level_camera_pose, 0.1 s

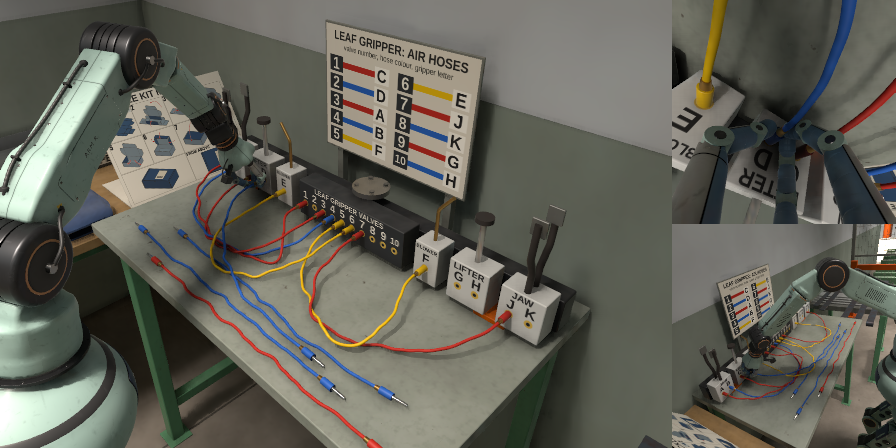R -215 698 1284, 33 89 32, -75 5 66, 5, tips 0 -18 145, 7 3 146, -2 6 145. Base. Camera 752, 0 54 84, 100 0 0
R446675571533589532425505566005t500500500i500500500m500500500 B500500500

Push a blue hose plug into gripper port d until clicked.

R448674573533589532425504566033t500528483i464482467m530479469
